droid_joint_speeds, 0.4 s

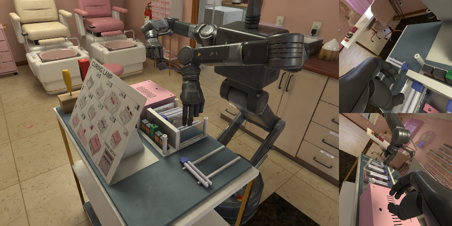R joints 56 92 -43 125 134 -44 -44, 373 -235 203, 19 38 -91, 41 81 42, 14, tips 15 32 125, 24 61 126, 6 61 125, -10 40 66, -21 40 59. L joints 115 20 -109 100 78 -100 131, 504 115 130, 1 1 -100, -58 -82 -1, 30, tips 15 -25 124, 24 -70 125, 7 -69 125, -10 -40 66, -22 -39 59. Torso joints 241. Base. Camera 979 609 577, -53 -66 -53, -79 62 2

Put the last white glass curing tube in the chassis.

[0.00, 0.00, 0.00, 0.00, 0.01, 0.00, -0.01, 0.85, 0.000, 0.000, 0.000, 0.000, 0.000, 0.000, 0.000, 0.000, 0.000, 0.000, 0.000, 0.000, 0.000, 0.000, 0.000, 0.02, 0.85, -0.11, 0.24, -0.54, 0.86, -1.43, 0.69, 0.000, 0.000, 0.000, 0.000, 0.000, 0.000, 0.000, 0.000, 0.000, 0.000, 0.000, 0.000, 0.000, 0.000, 0.000, 0.000, 0.000, 0.000, 0.000]
